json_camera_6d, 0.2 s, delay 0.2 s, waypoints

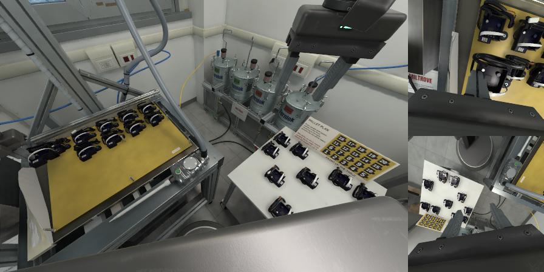R 189 -90 272, 0 63 78, -96 -21 17, 62. L -684 83 532, -5 57 82, 77 -50 40, 2. Base. Head -9 51. Camera 1463, 0 -63 -78
{"right": {"position": [0.189, -0.090, 0.272], "rotation": [-0.265, 0.751, -0.604, -0.964, -0.206, 0.167], "gripper": 0.062}, "left": {"position": [-0.684, 0.083, 0.532], "rotation": [-0.634, -0.651, 0.417, 0.771, -0.499, 0.395], "gripper": 0.002}, "base": [0.000, 0.000, 0.000], "head": [-0.166, 0.895]}

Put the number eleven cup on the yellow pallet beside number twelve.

{"right": {"position": [0.189, -0.090, 0.271], "rotation": [-0.270, 0.753, -0.600, -0.963, -0.210, 0.170], "gripper": 0.062}, "left": {"position": [-0.696, 0.133, 0.598], "rotation": [-0.631, -0.659, 0.411, 0.774, -0.496, 0.393], "gripper": 0.000}, "base": [0.000, 0.000, 0.001], "head": [-0.168, 0.894]}
